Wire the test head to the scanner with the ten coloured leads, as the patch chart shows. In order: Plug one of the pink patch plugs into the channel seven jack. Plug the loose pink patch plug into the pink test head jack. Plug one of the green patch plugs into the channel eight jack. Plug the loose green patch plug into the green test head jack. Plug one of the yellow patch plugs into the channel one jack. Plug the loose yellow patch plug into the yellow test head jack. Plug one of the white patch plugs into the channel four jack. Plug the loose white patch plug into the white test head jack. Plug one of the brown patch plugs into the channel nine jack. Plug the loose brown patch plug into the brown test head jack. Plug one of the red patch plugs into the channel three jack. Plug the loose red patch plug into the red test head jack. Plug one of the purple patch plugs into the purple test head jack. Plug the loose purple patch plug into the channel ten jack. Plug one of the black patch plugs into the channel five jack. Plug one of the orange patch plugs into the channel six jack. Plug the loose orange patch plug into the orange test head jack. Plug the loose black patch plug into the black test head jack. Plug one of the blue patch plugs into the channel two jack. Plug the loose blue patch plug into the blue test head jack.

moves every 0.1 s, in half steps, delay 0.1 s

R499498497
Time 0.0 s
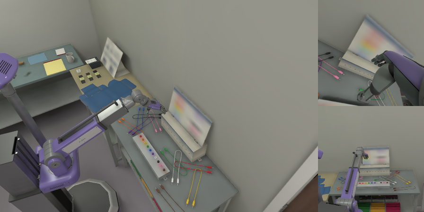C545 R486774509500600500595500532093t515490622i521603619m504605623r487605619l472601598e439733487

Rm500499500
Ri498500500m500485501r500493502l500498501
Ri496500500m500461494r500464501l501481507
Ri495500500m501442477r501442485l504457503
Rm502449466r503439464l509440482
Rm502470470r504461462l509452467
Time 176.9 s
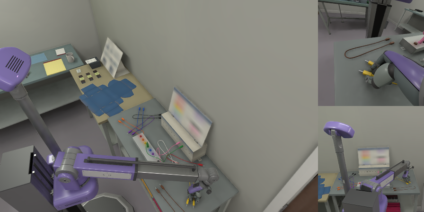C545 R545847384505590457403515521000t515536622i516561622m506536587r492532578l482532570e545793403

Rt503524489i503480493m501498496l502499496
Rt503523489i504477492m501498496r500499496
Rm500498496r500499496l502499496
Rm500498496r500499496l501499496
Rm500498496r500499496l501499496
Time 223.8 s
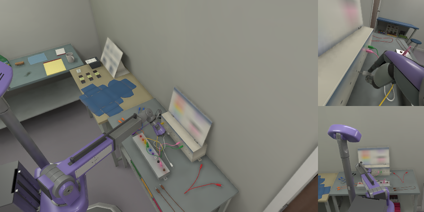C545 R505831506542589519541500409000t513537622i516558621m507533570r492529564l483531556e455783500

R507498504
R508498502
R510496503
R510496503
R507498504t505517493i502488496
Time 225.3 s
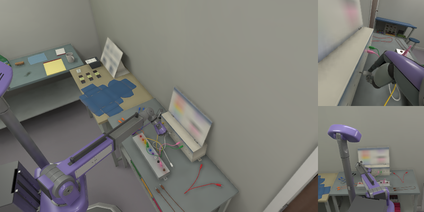C545 R507831508543589518539500408000t512538622i516559622m507533570r492529564l483531556e457783502

R508498507502514501500t508528486i505472488
R511500509500516500500t509531483i506468485
R513500510500516500500t510534480i507464482
R511500509500514500500t511537477i508461479
R511500509501514498500t512538476i508459477
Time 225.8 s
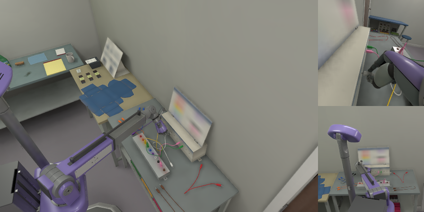C545 R509831509544589513527501404000t510540621i517559622m507533570r492529564l483531556e461784508

R513502510500514500500t513537476
R514504512500512500500t514537476
R515504511500508500500
R515504511501506498500t512535477
R516504509
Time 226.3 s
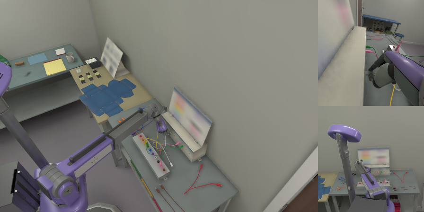C545 R510831510545589508517500401000t508545619i516563622m507533570r492529564l483531556e464784513

R516506509502502501500
R512504507502500501500t514531480
hold
R510504506
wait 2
R510506506
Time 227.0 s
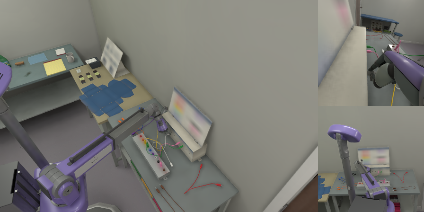C545 R511831511545589507515500401000t505546618i516563622m506533570r492529564l483531556e466784514

R511508509
hold
R513508510
R511506509
R512506507
R512506507
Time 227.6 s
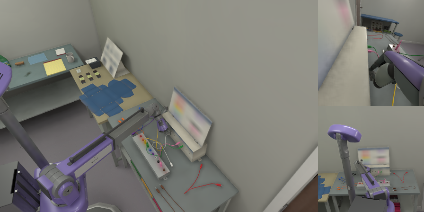C545 R511831511546589507515500401000t505547618i516563622m506533570r492529564l483531556e467784515

hold
hold
R507508504t511522488i506467487
R503508499t503507498i501490498r500500499
R501508498t500500499i500501500r500499500l500499500
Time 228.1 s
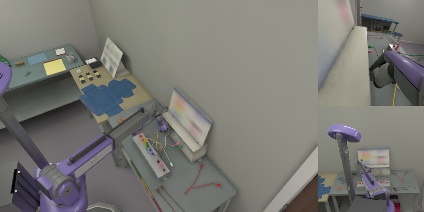C545 R511831511546589507515500401000t505546618i516563622m506533570r492529564l483531556e467784515

R499506497t500500499r499500500l499500500
Ri500501500r500501500l500501500
Rt501500500i500501500r500501500l500501500
R499502497t501498500i500503500l501500500
Rt504489502i499506500m500500503r500500503l500500502
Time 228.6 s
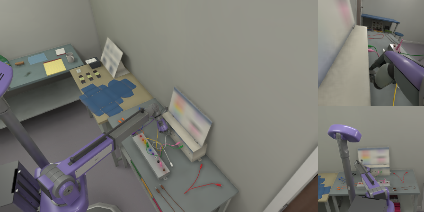C545 R511832511546589508516501401000t504544617i516566623m507533570r492529565l483532556e466784514

Rt508483503i499506500m500501510l500500505
Rt508487503i499502500m500501507r499501510l500500510
R499496497t506494502i500499500m500502510l500500510
R496486495t504498502i500497500m500502507
R491476492501498498500t505498502i500497500m500502507r500501503l499501504
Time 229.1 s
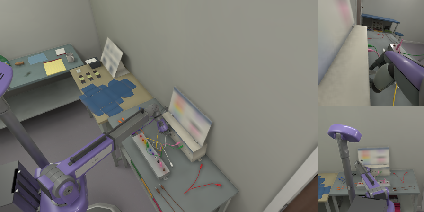C545 R511832511545589508516501401007t511530620i515571623m507534579r492530574l483531565e466785514

R487466483499486495500t505497502i500497500m500501503r500501502
R485466475495472488500m500501503r500501502l500501502
R484474463489452480500t500500499l500501503
R487484458483436474500t499501499i500499500
R492494458476430474500
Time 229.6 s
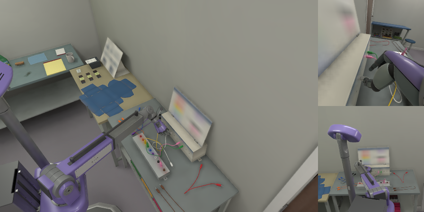C545 R509826507550586514534496406009t516527623i515567623m507536586r491531578l482532569e457782505

R495498460471428474500
R498502464466426475500
R498500467463428476500
R499502469460430477500
R498504471456432477500
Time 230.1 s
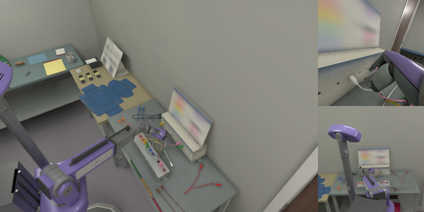C545 R508825499555580525577464447008t515528622i515567623m507536587r491532578l482533571e443790478

R498502471453432477500
R500502472451434476500
R499502474450436478500
R501504475449436480500
R500504477449436480500
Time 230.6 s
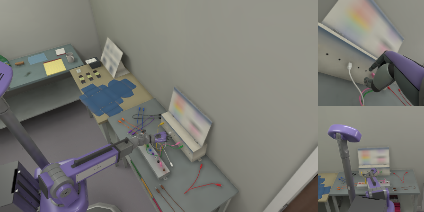C545 R508826492555580524579441515008t515528622i515567623m507536587r491532578l482533571e442794455

R501504475448436479500
R500502477448438479500
R501502475446438478500
R500502477448440479500
R500502477447440481500
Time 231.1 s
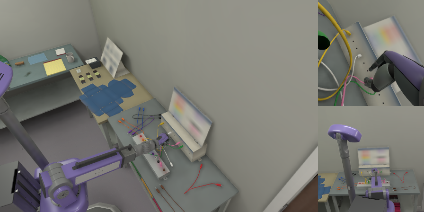C545 R508827486560578517537454581008t515528622i515567623m507536587r491532578l482533571e450792440

R500502477446438482500
R501502475446438482500
R501502475446438485500
R502500476447440488500
R501500478446440489500
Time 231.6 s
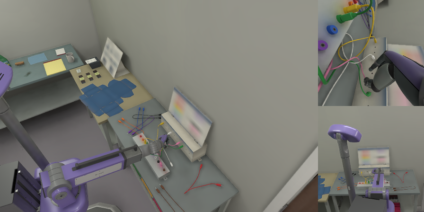C545 R507828480564576513483497598008t515528622i515567623m507536587r491532578l482533571e461784434

R501502478445438491500
R501500478443438495500
R502500476443440499500
R502500476442442504500
R504500477443442506500
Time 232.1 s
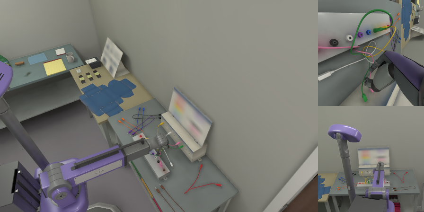C545 R508829474562578510437541566008t515528622i515567623m507536587r491532578l482533571e473774440

R503502479440442512500
R503502479440444516500
R503504479439448522500
R505506475437452526500
R505510475436456530500
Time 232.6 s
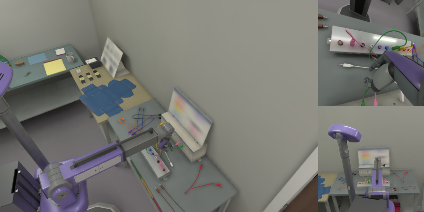C545 R508830468549587495413549503008t515528622i515567623m507536587r491532578l482533571e486770457

R505514475438462536500
R507522476446472533500
R507528476459482527500
R505530480477492516500
R504526486
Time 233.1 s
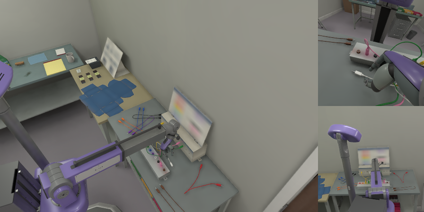C545 R509836460531589466409517463008t515528622i515567623m507536587r491532578l482533571e497782475

R502516492
R500506496
hold
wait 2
R501500494500498500500
R503504488
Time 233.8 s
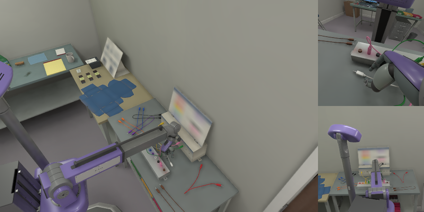C545 R509839459529589465408516463008t515528622i515567623m507536587r491532578l482533571e499787475

R505510480503498499500
R506514473504498500500
R507520472503498502500
R507524476502498501500
R504522486
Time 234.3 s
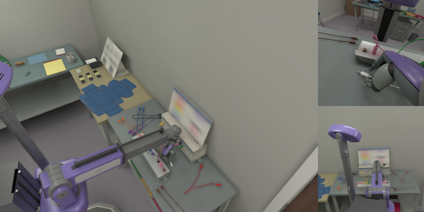C545 R511842454530590467409516462008t515528622i515567623m507536587r491532578l482533571e500789471

R500514493
R499506497
hold
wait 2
R499500497t499503500i500496499
R499502497t500504500i501495499
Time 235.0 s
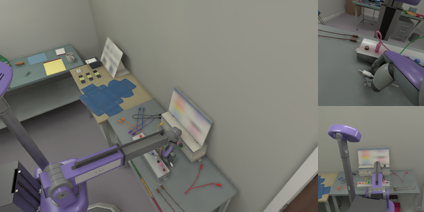C545 R511846453530590467409516461008t515528622i515567623m507536587r491532578l482533571e500792469

R499502497t500504500i501497499
R499502497t500504500i500502500
Rt500504500i499504501
Rt500504500i499504501
Rt500504500i499509501
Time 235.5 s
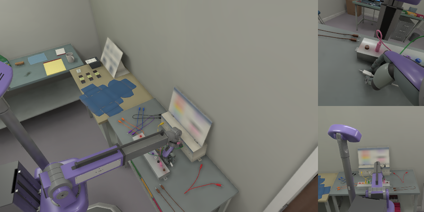C545 R511846453530590467409516461000t515534622i516562622m507536587r491532578l482533571e500793469

Rt500504500
Rt500504500
Rt500504500
Rt500504500
Rt499504500
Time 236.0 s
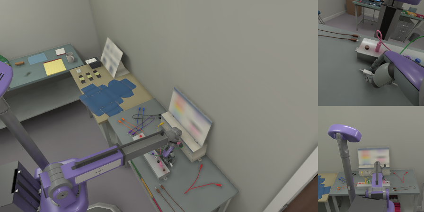C545 R511846453530590467409516461000t515539622i516565622m507536587r491532578l482533571e500793469

Rt499505500
Rt500506497i500501500m500500499l501500500
Rt501516492i501490498m500498496r500499496l501499497
Rt503524486i503480494
Rt503524487i504477493m500498496r500499496l502499496
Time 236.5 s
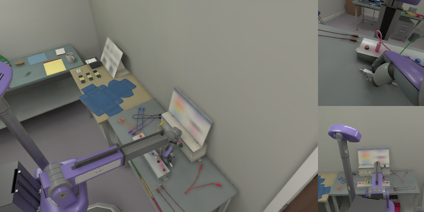C545 R511846453530590467409516461000t516542621i516565622m506537586r492531577l482532569e500793469

Rt502522488m500498496r500499496l502500496
R499494497t502521489i502477492m500498496r500499496l502500496
R498482496t501514494i498485496m500498496r500499496l501499496
R495470497501500491500t501507497i497493498m500498496r500499496l501499496
R492462498502502476500t502508497m500498496r500499496l500499496
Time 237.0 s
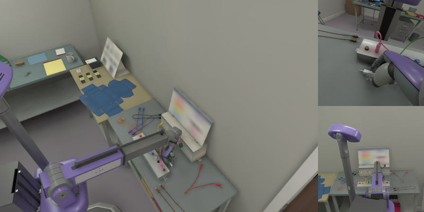C545 R511845453530590467409516461000t515543621i516564622m506536583r492530572l483531563e500792469

R485458498506504455500t502508497m500499496r500499496
R479460497507504437500m500499496r500499496l500500497
R475466495511504425500t501510496i502491498m500499496r500500496
R476470498518504420500m500499496r500500496
R480474498526504420500t501513495i502488497m501499496l501501499
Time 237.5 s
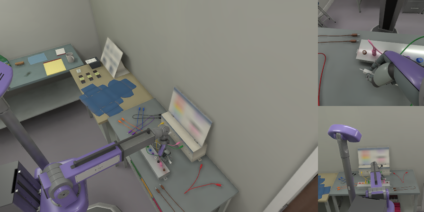C545 R509835452567568470426558466000t516542621i516565622m506535578r492528566l483530557e479783466

R486476501534502422500t501515494i502485496m501499496r500500497
R494480506540498426500t502517492i502482495m500499496
R505480512547494430500t503521489i503480494m500499496
R516480516555492437500t503524487i503477493l500500501
R521482519560488445500m500499497
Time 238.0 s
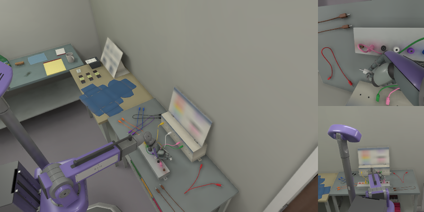C545 R508829454595526482472596490000t516543621i516565622m507534573r492528564l484531556e451784453

R517482519566482455500
R510482515570474462500i504476492
R498480511574468476500
R488482505573464489500
R484478500564466498500
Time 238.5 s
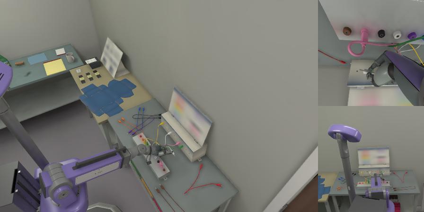C545 R512823461600492505504586550000t515544620i517565623m507533571r492528564l483531556e442791436

R484484495548470505500
R484490495536474509500
R485496494529476514500
R487488495530474515500
R481482493537464524500
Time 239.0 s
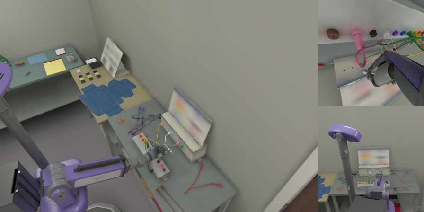C545 R507819461597493525484562577000t515545620i517565623m507533571r492528564l483531556e442793419

R470476492539452536500
R465472489533446547500
R460472486523444552500
R452476484512444555500
R440486479500446556500t505522487i502477492
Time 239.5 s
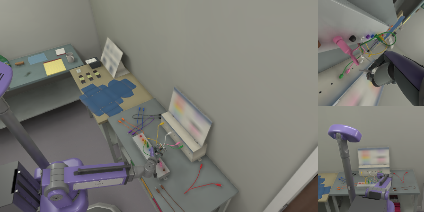C545 R499815461580511559441529575000t515545620i517565623m507533571r492528564l483531556e452789404

R432504474492454553500
R429526471488466544500
R438546471493484528500
R456552477497496512500
R478544487
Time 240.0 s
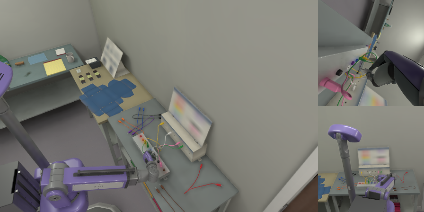C545 R480821455547540579414500551000t516545620i515566622m507533570r492528564l483531556e459788398

R496530495t503520489
R503514499
Rt501512494i502485496
Rt500506497i502491498
hold
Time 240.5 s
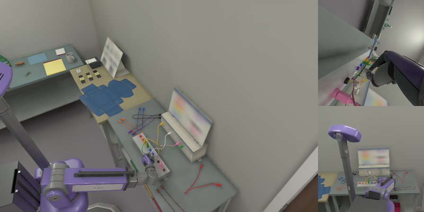C545 R479826454546540579414500551000t517545620i515566622m507533570r492528564l483531556e457793396

hold
R501498503500498500500
R503498506500492500500
R507500516499484497500
R511500525498474496500
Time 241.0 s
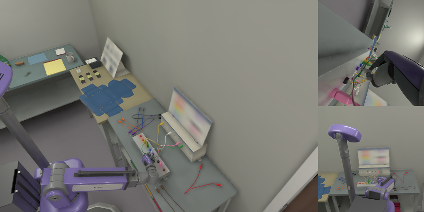C545 R479826454545541580413500549000t517544620i516566622m507533570r492528564l483531556e459793397

R513502529500474496500
R513506529499478497500
R517508510501488498500t499508497
R522504490
R527502474
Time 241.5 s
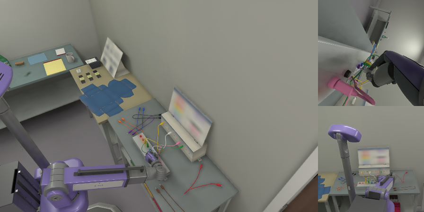C545 R482828460531540586405503532000t516544620i516566622m507533570r492528564l483531556e470795404

R529500470500500500500
R529500470
R528498472
R523498476
R515498483
